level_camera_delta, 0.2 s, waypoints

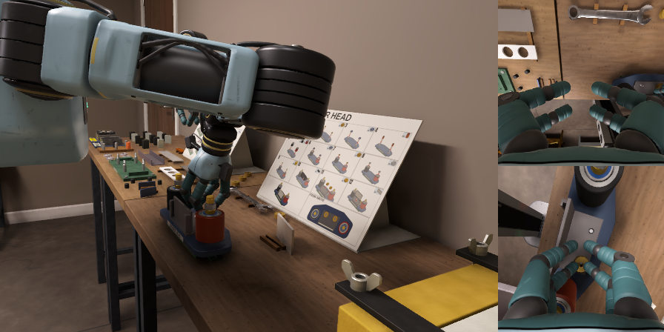R -93 258 778, -23 95 23, 70 0 71, 7, tips 19 -11 131, 19 11 131, -19 11 131, -19 -12 131. L -149 128 1059, 0 100 -1, 48 -1 -88, 24, tips 19 20 109, 19 -20 109, -19 -19 109, -19 20 109. Base. Camera 334, 1 21 98, 100 -3 0

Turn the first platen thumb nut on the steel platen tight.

R505506502497541498499t500500500i500500500m500501500r500500500 L500500500500500500501t500500500i500500500m500500500r500500500
